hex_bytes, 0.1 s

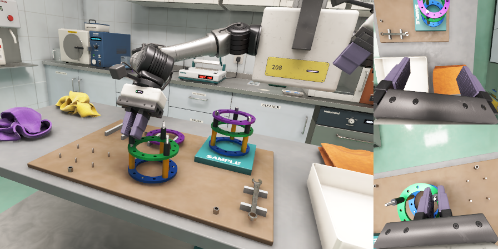R -106 203 485, -19 81 -56, -95 0 33, 12. L 353 22 532, -39 89 22, 51 1 86, 94. Camera 317, 3 34 94, 100 -8 0

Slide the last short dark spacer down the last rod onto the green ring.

7EE7FC818800800800E58800800800800800800000
